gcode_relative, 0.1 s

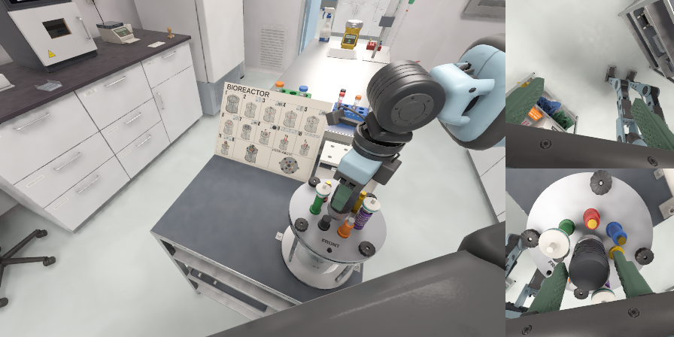R 349 -273 282, 1 0 -100, 48 -88 0, 58. L 308 411 386, 0 0 -100, 0 -100 0, 110. Base. Head -16 46. Camera 157 -22 619, 67 -19 -72, -27 -96 0

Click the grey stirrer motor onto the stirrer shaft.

T1 G91 G1 X-0.1 Y-0.1 Z7.1
